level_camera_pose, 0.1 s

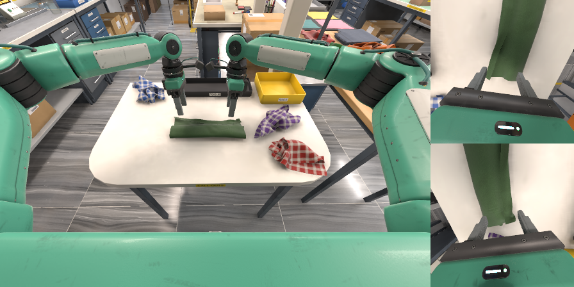R 59 404 485, -9 97 -21, -2 21 98, 69. L -130 403 492, 8 98 -20, -1 -20 -98, 69. Base. Head 0 52. Camera 486, 0 79 61, 100 0 0
R515601371491597479498521598069 L468601373508598480499480402069 B500500500 E500500

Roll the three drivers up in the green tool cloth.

R513602367488598486498514599073 L469601369512599488499488401072
